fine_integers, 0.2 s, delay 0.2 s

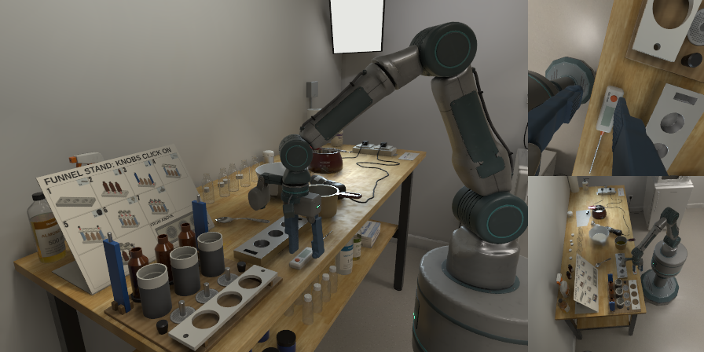R 437 242 51, 1 -1 -100, 100 -6 1, 52. Base. Camera 85 952 484, 50 -81 -29, -86 -52 -4
43749,24241,5109,22740,21499,16,5174,0,0,0

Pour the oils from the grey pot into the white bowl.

45213,24206,7056,22734,21487,-1,5233,-18,14,1
